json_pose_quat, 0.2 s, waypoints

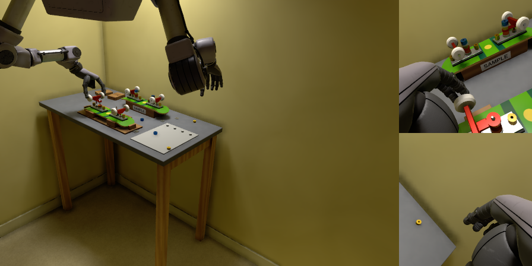R 306 -329 1006, 0 0 -100, 100 0 0, 96, tips 15 -12 123, 26 105 124, 5 106 125, -16 106 122, -40 102 103. L 271 246 893, -10 -25 -96, -96 28 2, 80, tips 15 0 124, 25 -95 125, 5 -95 125, -12 -43 55, -28 -41 51. Base. Camera -824 -662 1348, 87 26 -43, 33 -94 8
{"right": {"position": [0.306, -0.329, 1.006], "rotation": [0.000, 0.707, 0.707, 0.000], "gripper": 0.096, "thumb": [0.015, -0.012, 0.123], "index": [0.026, 0.105, 0.124], "middle": [0.005, 0.106, 0.125], "ring": [-0.016, 0.106, 0.122], "little": [-0.040, 0.102, 0.103]}, "left": {"position": [0.271, 0.246, 0.893], "rotation": [0.115, 0.596, -0.792, 0.072], "gripper": 0.080, "thumb": [0.015, 0.000, 0.124], "index": [0.025, -0.095, 0.125], "middle": [0.005, -0.095, 0.125], "ring": [-0.012, -0.043, 0.055], "little": [-0.028, -0.041, 0.051]}, "base": [0.000, 0.000, 0.000]}

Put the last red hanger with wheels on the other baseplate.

{"left": {"position": [0.271, 0.246, 0.888], "gripper": 0.065, "thumb": [0.017, -0.031, 0.123], "index": [0.024, -0.078, 0.126], "middle": [0.005, -0.080, 0.124], "ring": [-0.012, -0.042, 0.056]}}
